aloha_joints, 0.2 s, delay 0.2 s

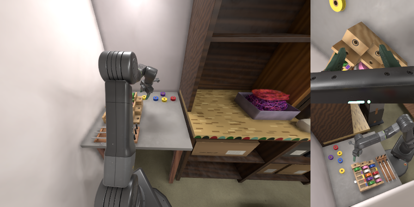R joints 38 39 62 21 65 40, 559 -384 159, 39 9 -91, -91 -7 -40, 72. Torso joints 469. Base. Camera -97 -51 619, 66 -45 -60, -56 -83 0
[0.671, 0.685, 1.087, 0.361, 1.126, 0.691, 0.66, 0.469, 0.000, 0.000, 0.000]

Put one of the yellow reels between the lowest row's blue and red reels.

[0.726, 0.732, 1.075, 0.323, 0.984, 0.369, 0.66, 0.469, 0.000, 0.000, 0.000]
